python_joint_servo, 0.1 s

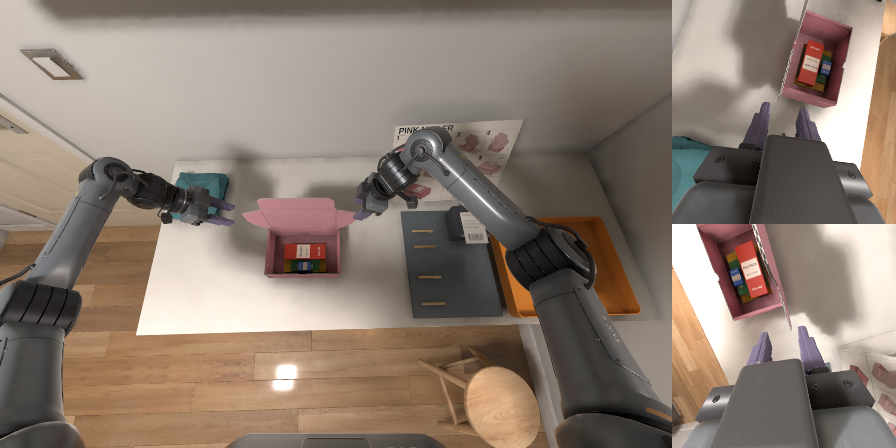R joints 56 23 -60 76 -81 -20 46, 528 -67 250, 1 33 -94, 99 -11 -3, 40. L joints 43 46 -43 60 -80 7 5, 523 320 217, 5 -61 -79, -99 -12 3, 39. Torso joints 665. Base. Head 0 69. Camera 216 0 932, 36 0 -93, 0 -100 0
right.servo_j([0.980, 0.401, -1.049, 1.320, -1.415, -0.341, 0.798])
right.gripper.move(0.040)
left.servo_j([0.754, 0.801, -0.744, 1.048, -1.389, 0.123, 0.092])
left.gripper.move(0.039)
torso.move(0.665)
base.move(0.000, 0.000, 0.000)
head.move(0.001, 1.199)

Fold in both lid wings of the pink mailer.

right.servo_j([0.986, 0.400, -1.088, 1.307, -1.377, -0.326, 0.791])
left.servo_j([0.757, 0.799, -0.784, 1.053, -1.355, 0.141, 0.104])
